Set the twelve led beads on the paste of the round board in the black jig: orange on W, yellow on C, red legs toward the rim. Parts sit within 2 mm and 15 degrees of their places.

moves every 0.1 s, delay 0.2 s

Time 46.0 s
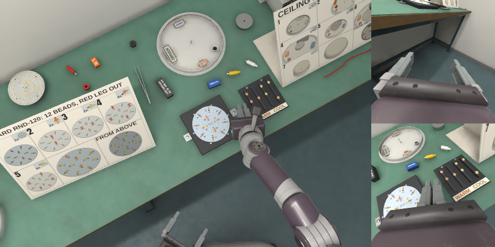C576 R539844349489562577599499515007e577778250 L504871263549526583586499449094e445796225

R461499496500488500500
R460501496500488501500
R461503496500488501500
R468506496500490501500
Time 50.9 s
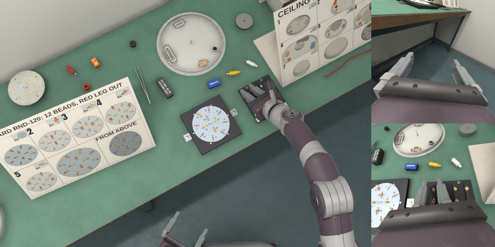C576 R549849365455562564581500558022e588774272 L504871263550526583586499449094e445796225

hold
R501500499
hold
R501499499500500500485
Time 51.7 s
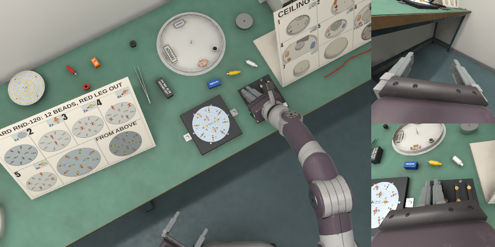C576 R548850365455562564581500558007e588774273 L504871263550526583586499449094e445796225

hold
R500494498500500500496
R499489495500499500500
R493487487501498500500
R487489478500497500509
R483490471500496500500
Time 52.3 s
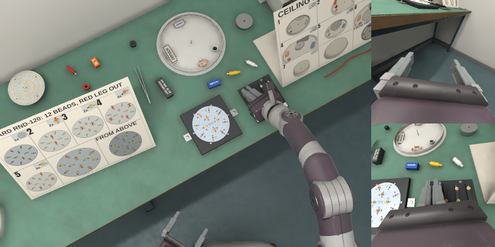C576 R548847364454562563581500559006e587771271 L504871263550526583586499449094e445796225

R481493467500495500500
R479496465500495500500
R479500465499495500500
R478502464499494500500
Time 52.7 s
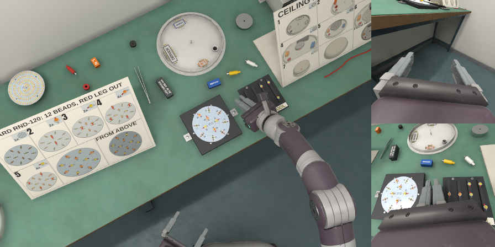C576 R540843352451562561577499563007e584763264 L504871263550526583586499449094e445796225

R479504465500494500500
R483507471500496500500
R487508479500497500500
R493506487
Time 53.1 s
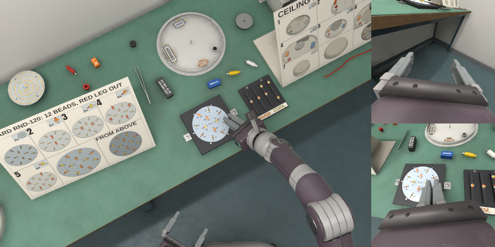C576 R531845337446562557573499569007e580760258 L504871263550526583586499449094e445796225

R498503494
R500500497500499501500
R500499499
hold
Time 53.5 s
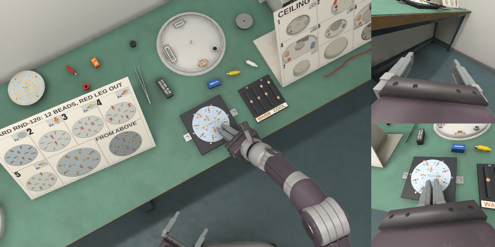C576 R528847332445562556571500570007e579760258 L504871263550526583586499449094e445796225

hold
hold
R501500499
R501502499
R501503500
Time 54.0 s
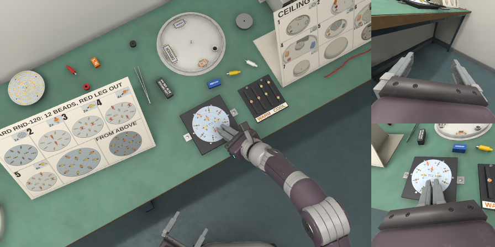C576 R528848332444562556571500571007e579760258 L504871263550526583586499449094e445796225

R501502500
R501501499
hold
R500500499
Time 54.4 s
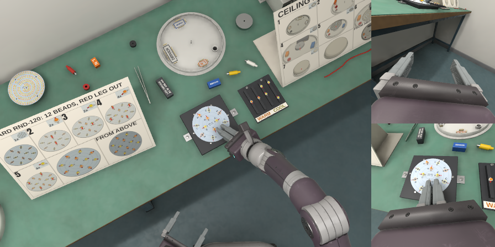C576 R528849333444562556571500571007e579761258 L504871263550526583586499449094e445796225

hold
hold
hold
R501499499500500500515
hold
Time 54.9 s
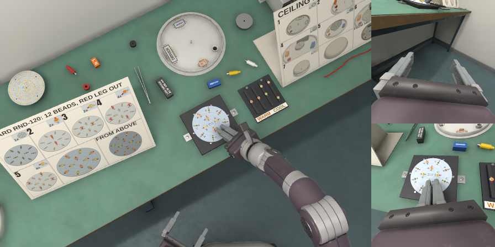C576 R527849333444562556571500571007e579761258 L504871263550526583586499449094e445796225

hold
hold
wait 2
R502494500
R505489502
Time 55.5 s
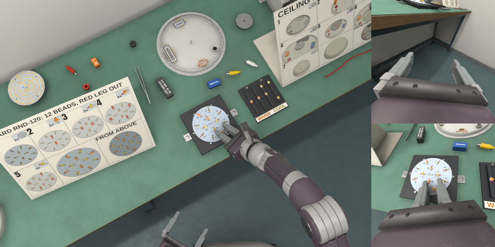C576 R527849333445562556571500571022e579761258 L504871263550526583586499449094e445796225

R513487510
R521488518
R527492524500501500500
R531496528
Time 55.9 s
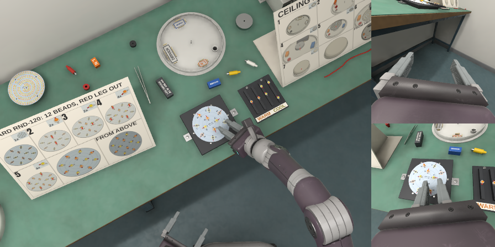C576 R532845337444562555571500571022e582760259 L504871263550526583586499449094e445796225

R532498530501501501500
R533499530501502501500
R533501530
R532503528
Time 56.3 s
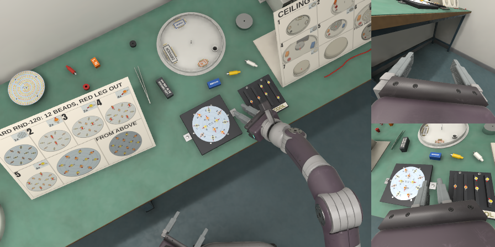C576 R546844350445561557572500569022e590764266 L504871263549526583586499449094e445796225

R527506524501501500500
R520508518
R511505510
R505501503
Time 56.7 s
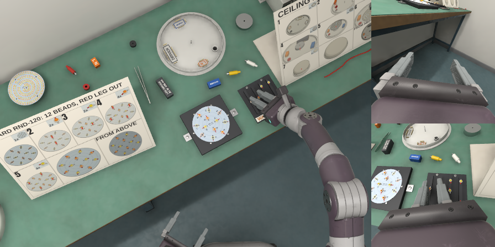C576 R557847361445561557572500569022e596771272 L504871263549527583586499449094e445796225

hold
R501499499500501500500
hold
hold
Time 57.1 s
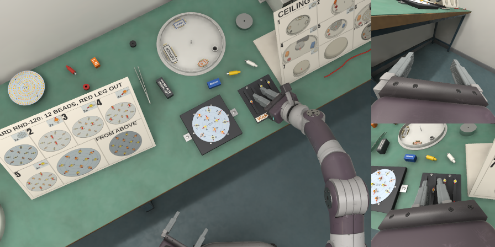C576 R559848362446561558573500568022e596772272 L504871263549526583586499449094e445796225

hold
R500501498
R499504498
R499504498
R500503499
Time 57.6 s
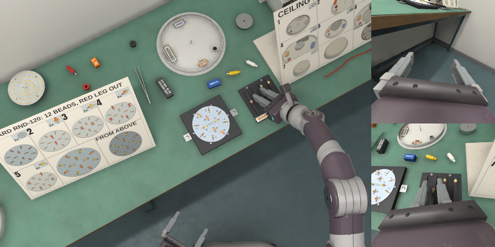C576 R558849362446561558573500568022e596772273 L504871263550526583586499449094e445796225

hold
R501500499
R501499499500500501485
hold
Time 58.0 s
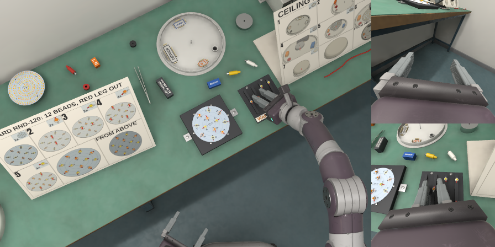C576 R558850362446561558573500568022e596773273 L504871263550526583586499449094e445796225

hold
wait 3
R500494499501501500500
R498489498501503500500
R494487497500507500500
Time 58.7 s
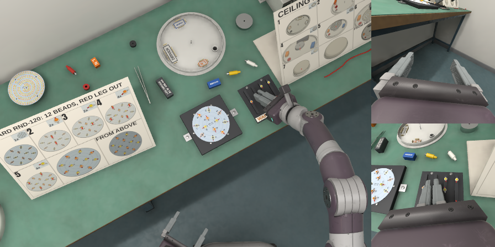C576 R558850362446561558573501568007e596772273 L504871263550526583586499449094e445796225

R489488495500511500500
R485490494500515500500
R484493493500517500500
R488496493500513500500
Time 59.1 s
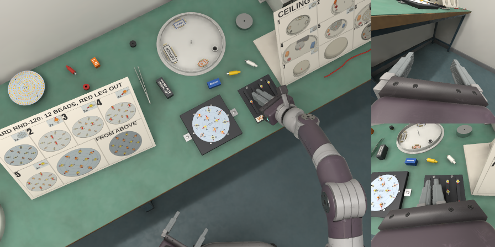C576 R554845360454560565581500558007e590767268 L504871263549526583586499449094e445796225

R493499495500509500500
R495499497500507500500
R495499497500506500500
R495498499500506500500
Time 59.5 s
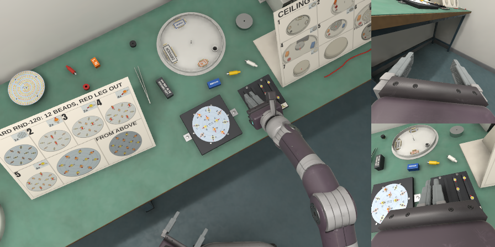C576 R549844358466561572591500543007e585766264 L504871263550526583586499449094e445796225

R495498498500506500500
R493500497500506500500
R494500496500506500500
R496501493500507500500
